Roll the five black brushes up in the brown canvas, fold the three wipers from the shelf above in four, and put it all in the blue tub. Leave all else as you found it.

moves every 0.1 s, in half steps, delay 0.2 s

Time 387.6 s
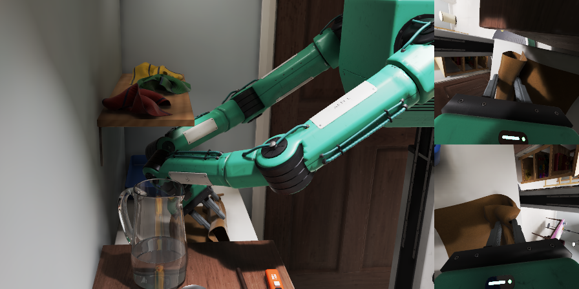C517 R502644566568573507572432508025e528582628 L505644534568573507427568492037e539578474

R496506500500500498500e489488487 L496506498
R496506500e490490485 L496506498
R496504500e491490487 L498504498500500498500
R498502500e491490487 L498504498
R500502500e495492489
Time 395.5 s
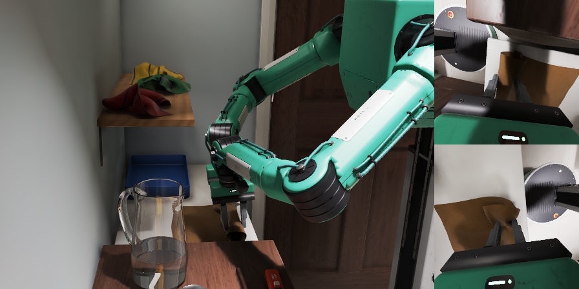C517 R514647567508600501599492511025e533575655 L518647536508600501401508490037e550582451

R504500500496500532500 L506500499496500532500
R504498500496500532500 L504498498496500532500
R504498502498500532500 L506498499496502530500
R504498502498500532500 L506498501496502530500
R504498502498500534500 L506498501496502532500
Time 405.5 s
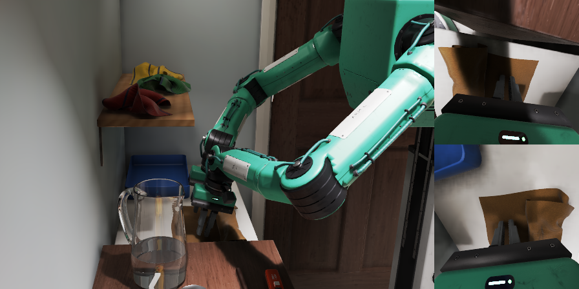C517 R492651565474597497596526510010e533576653 L495652533475597497404474490010e549581452

hold
R502500500
R502500500500500500503 L500498498500500500503
hold
R500500500500500500497 L500500500500500500497
R490500499 L490500501
R480500500 L480500500
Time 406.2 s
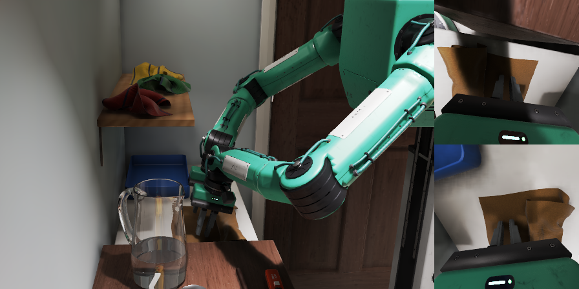C517 R492651565474597497596526510013e533576653 L495652533475597497404474490013e549581452

R474498501 L474500499
R472498501 L474498501
R474498501 L476496501
R476498501500500500503 L476494499500500502503
R476498501 L474494499500500502503
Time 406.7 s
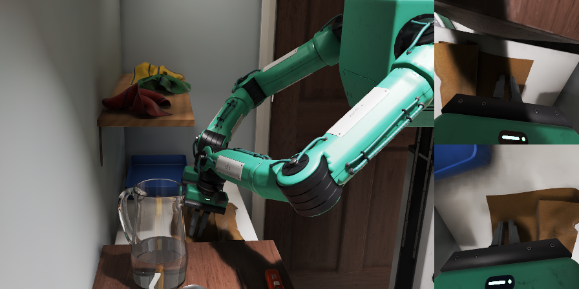C517 R486652565475597497596526510010e531576652 L490652533475597497404475490010e547581454

R476498499500500502497 L474498501500500500497
R474498499 L476498501500500500497
R474498501500500500497 L476496499
R474500501 L474496499500500500497
R474500501 L474498501502500500497
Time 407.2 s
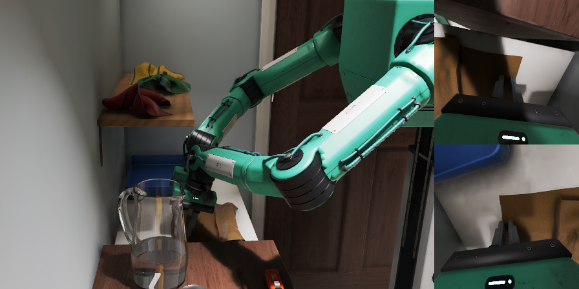C517 R478652565474597497596526510009e530575649 L482652534475597497404474490013e545579457

R474498499 L474498501
R474500501 L474498499
R476500499500500500503 L476498499
R478498499500500500503 L478498499
R486498500500500502503 L486498500
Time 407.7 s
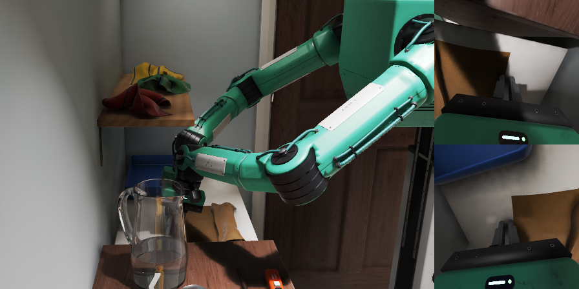C517 R471652565475597497596526510008e528574646 L475652534475597498404475490010e542578461

R496500502500500502497 L496498500500500502503
R502498500
L504500498500500500497
hold
L502498500500500500497
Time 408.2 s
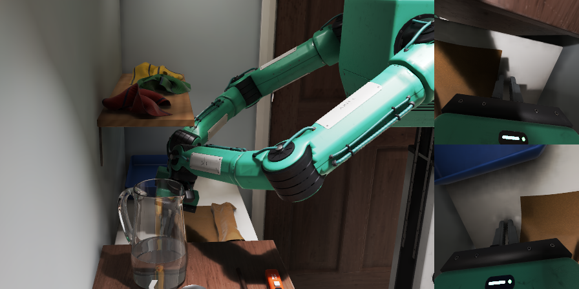C517 R467653565474597497596526510007e527574645 L471652534474597497404474490013e541578463

hold
hold
hold
R508494501 L506496499
R514490500 L512492499
R524488499 L524490501
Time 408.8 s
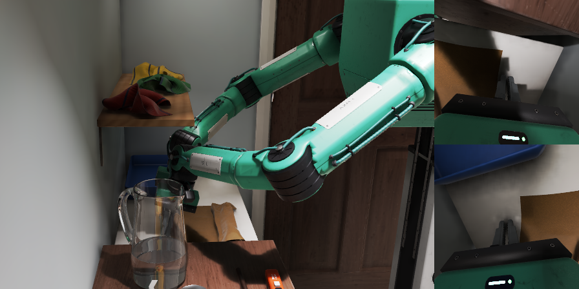C517 R467653565474597497596526510007e527574645 L471652534474597497404474490006e541578463

R536486500 L534490500
R550488500 L546492499
R559490499 L556492501
R557494499 L559496499
R553500498 L553502498
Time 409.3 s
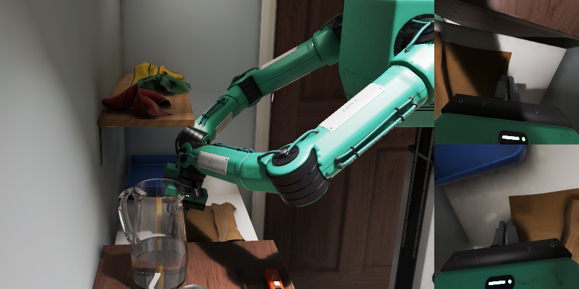C517 R475650565474596497596526510007e529574649 L478650534474597497404474490006e544579459

R542504499 L542506499
R532506500 L532506500
R520506498 L522506499
R512506497 L512506499
R508506497 L506504499
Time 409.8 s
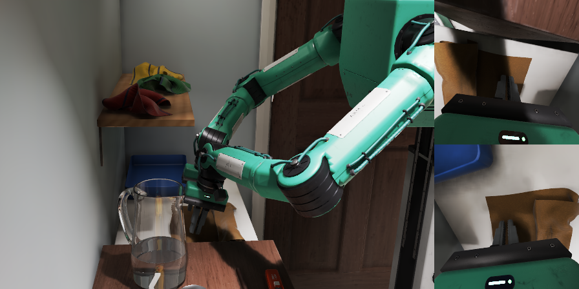C517 R488650565474597497596526510007e532576653 L491650534474597497404474490006e548581453

R506504499 L506504501
hold
L502498500
hold
hold
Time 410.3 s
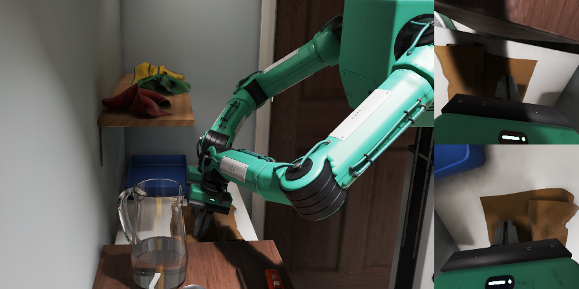C517 R489652565474597497596526510007e533577653 L493652534474597497404474490006e549582453

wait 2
R502500500 L500500500
R500502500 L500502500
L502502500
R502500498 L502502498
R502502500
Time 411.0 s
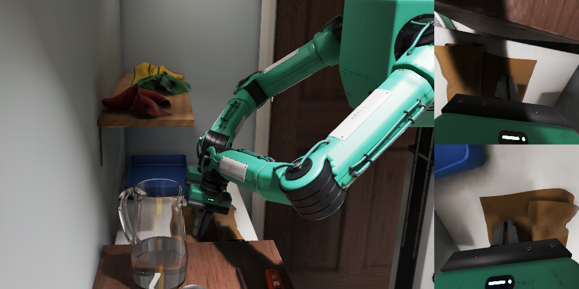C517 R489652565474597497596526510007e533577653 L492652534474597497404474490006e549582453

R500502500
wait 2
R494504501 L494502499
R486504500 L488502499
R478502501502500500500 L478502497
R472502501 L472502499
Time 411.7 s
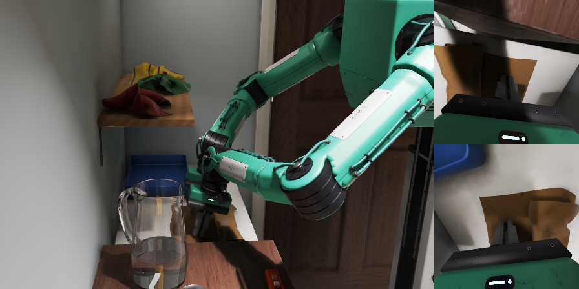C517 R489652565474597497596526510007e533577652 L492652534474597498404474490006e549582454

R468502500 L470502498
R468502500 L470502498
R468502500 L468502498
R468502500 L468500498
R468502502 L470500498
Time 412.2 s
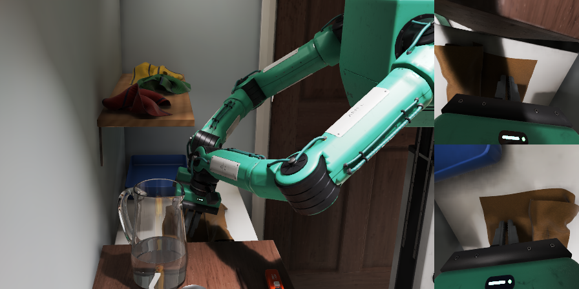C517 R481652565474597498596526510007e531576649 L485652533474597497404474490006e547581457

R470502502500500500500 L470500498
R470502500 L470500498
R468502500 L470500498
R468502500 L470500498
R470502500 L470500498
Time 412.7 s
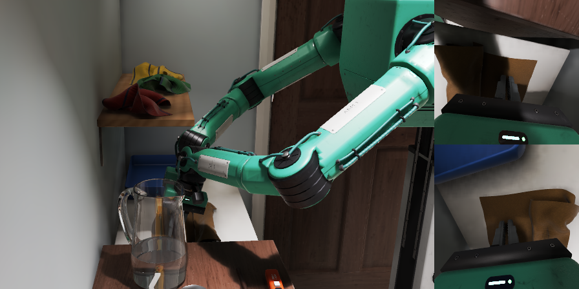C517 R473652565475597497596525510007e529575646 L476652533474597497404474490006e544580461

R476502501 L476500499
R482502502 L484500500
L492500499
hold
L502500500
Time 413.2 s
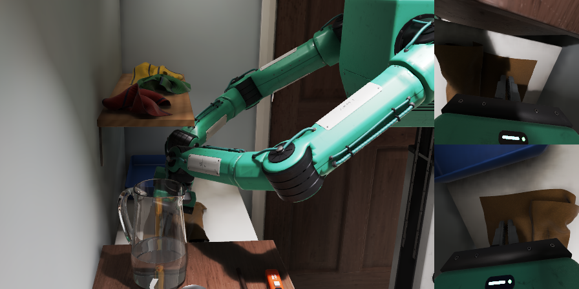C517 R466652565475597497596525510007e527575643 L469653533475597497404474490006e541578465

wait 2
R500498500 L502496500
R502492502 L504490498500500500504
R506486503 L508484497
R510480503500500498507 L513480495500498498505
R516478504500500496500 L517478494500498496500
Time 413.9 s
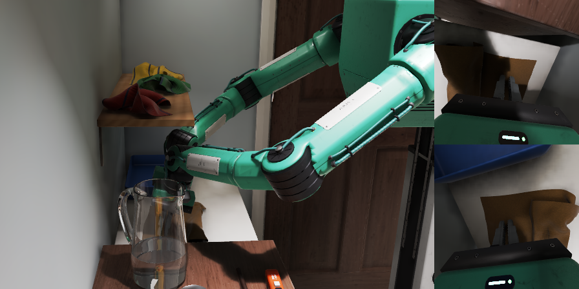C517 R465652565475597498596525510007e527574643 L469652533475597497404474490009e541578464

R519480506501500492506 L522480488501500492506
R523484511501500488500 L528484485501500488500
R529486513502500486506 L532488482502500486506
R532492516502500482500e497490510 L537492480502500482500
R535494514500498480500 L539494476502500480500e502492482
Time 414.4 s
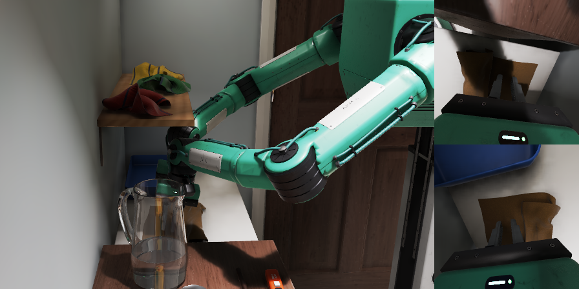C517 R470647567482598498598518510026e527573646 L474647530481598498402481489027e542577460

R531496514502500482500 L535496480502500482500
R527496511502500486500 L528496483502500486500
R521496509501500490500 L523498489501500488500
R515498508501500492500 L517496490501500492500
hold
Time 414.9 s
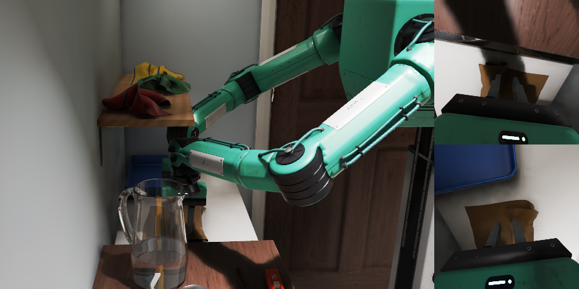C517 R478646571497600500599503511026e527571649 L483646525497600500401497489026e544576454

R504498500
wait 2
L502500500
R504502500 L504504498
R506506501 L506506499
R506508499 L506508499
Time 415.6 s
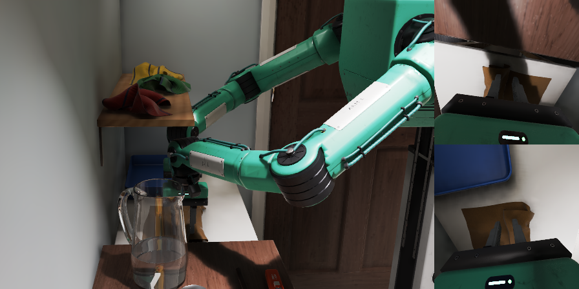C517 R479646571500600500599500511026e527571650 L484646524499600500401499489026e544576453

R506506499 L506508501
R506506501 L504508500
R506506501 L504506500
R504508500 L504508498
R502508500 L502508498
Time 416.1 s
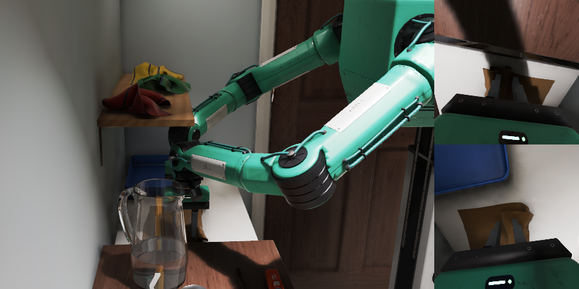C517 R480648571500600500599500511026e528572650 L485648524499600500401499489026e545577453

R502508500 L502508498
R502498500 L502496500
hold
hold
hold
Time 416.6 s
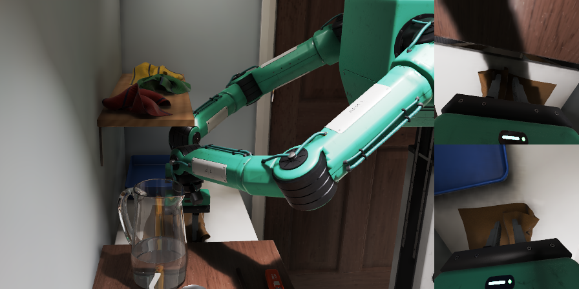C517 R480650572500600500599500511026e528572649 L486650524500600500401500489026e545578454

hold
hold
R501496508 L501496494
R500492516 L499494490
R500492520 L499492488
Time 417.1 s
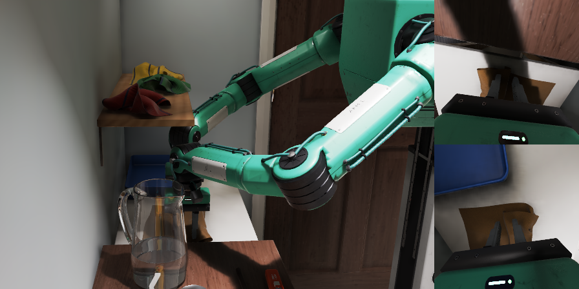C517 R480649572500600500599500511026e528572650 L486649524499600500401499489026e545577453

R498494520 L501492488
R499496512
hold
hold
R502500500 L502500498
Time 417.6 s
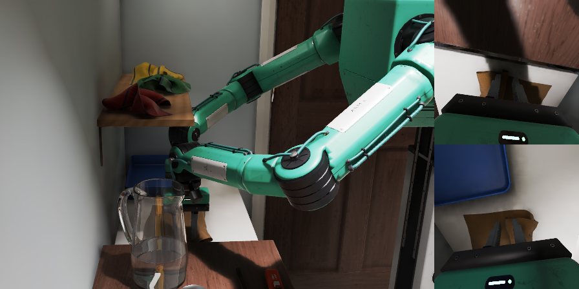C517 R480648576500600500599500511026e529571653 L485648521499600500401499489026e546577451

R502504500 L502504498
R502506500 L502508500
R502506500 L502508500
R502508500 L502506500
R502508500 L502506500
R502506500 L502508500
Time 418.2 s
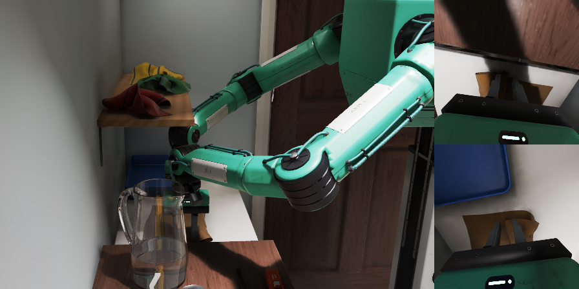C517 R480650576500600500599500511026e529572653 L485650521499600500401499489026e546577452

R502506500 L502508498
R502506498 L502506500
hold
hold
hold
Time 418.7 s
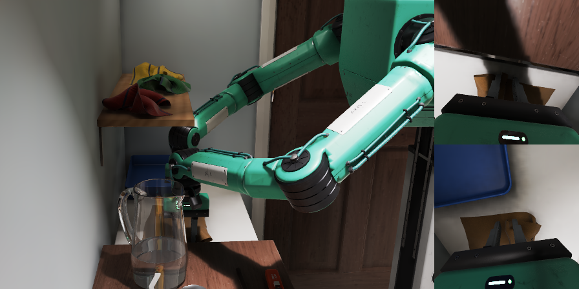C517 R480652576500600500599500511026e530573652 L485652521499600500401499489026e546578452

hold
L502498498
hold
R502498500500500500496 L502498500500500500495
hold
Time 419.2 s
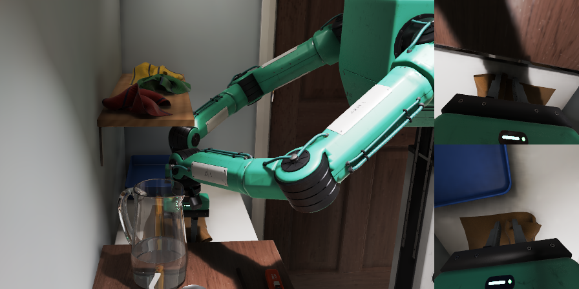C517 R480652576500600500599500511026e530573652 L485652521499600500401499489026e546578452

R502498500500500500496 L504498500500500500496
R504498500
R504498500500500500495 L506498499500500500496
R504498500
R504498500500500500497 L504498498500500500496
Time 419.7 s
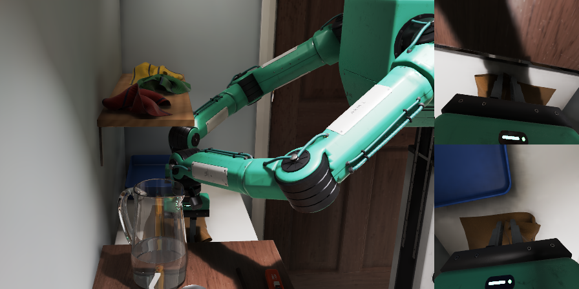C517 R480652576500600500599500511018e530573652 L486652522500600500401500489017e546578452

R504498500 L504498500
R504498500500500500497 L504498500500500500497
R504498500 L504498500
R504498498500500500497 L506498499500500500497
R504498498
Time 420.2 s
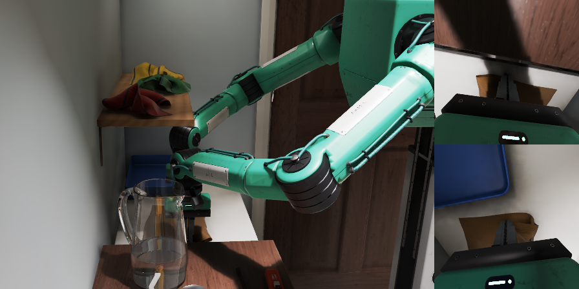C517 R481652576500600500599500511003e530573653 L486652522500600500401500489002e547578452

R504498500 L504500498
L504498500500500500505
L502498500
R502500500500500502505
hold
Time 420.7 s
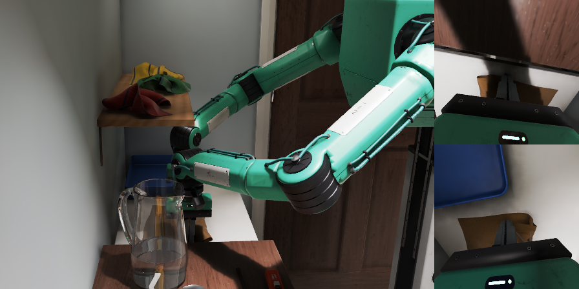C517 R481652577500600500599500511002e530573653 L487652522500600500401500489002e547579452

R502498498500500500500
hold
R502498500
hold
hold
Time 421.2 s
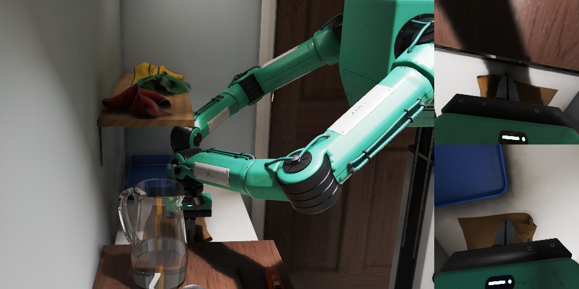C517 R481652576500600500599500511002e530573653 L487652522500600500401500489002e547579452

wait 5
Re505512493
Re522538488
Re534556484
Re539560478
Re540560472
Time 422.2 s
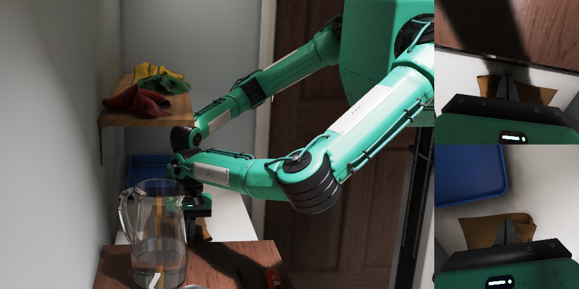C517 R481652576500600499599500511002e533577653 L487652522500600500401500489002e547579452

Re540558468
Re540556464
Re539552458
Re540550454
Re538546450
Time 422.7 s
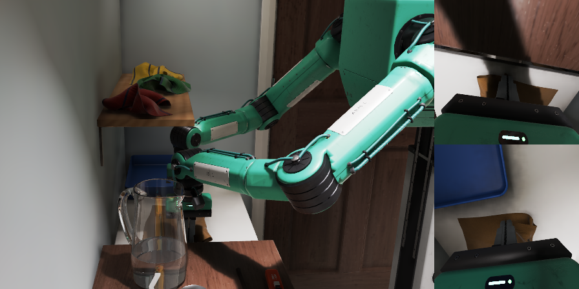C517 R481652576500600499599500511002e544593646 L487652522500600500401500489002e547579452

Re539542446
R502500500e532534447
Re518520466
hold
hold
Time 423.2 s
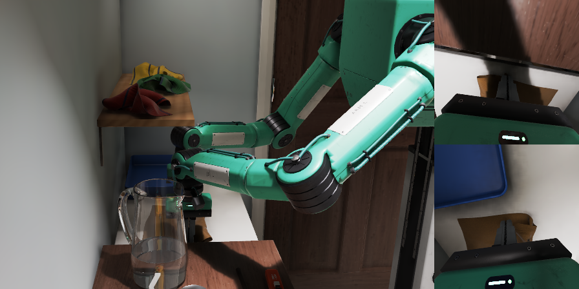C517 R481652576500600499599500510002e555605633 L487652521500600500401500489002e547578452

hold
hold
R502494500 L502494500
R504490500 L504490500
R506484501 L504484500
R506480501 L506480501500500502500
